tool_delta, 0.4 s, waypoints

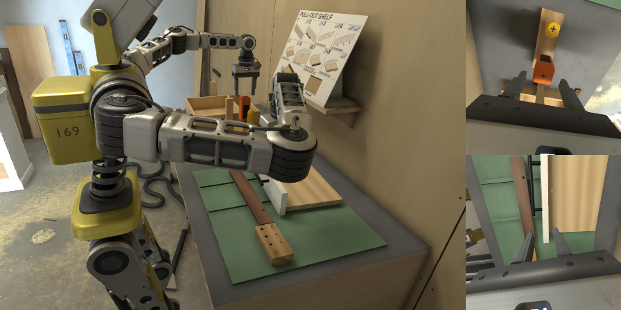R 140 397 768, 1 98 18, 91 -8 41, 36. L 61 367 1253, 0 100 0, -96 0 -28, 66. Base. Camera 1431, 1 48 88, 100 -2 0

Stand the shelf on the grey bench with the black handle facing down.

R522507516501509569500 L500500500500500501500 B500500500
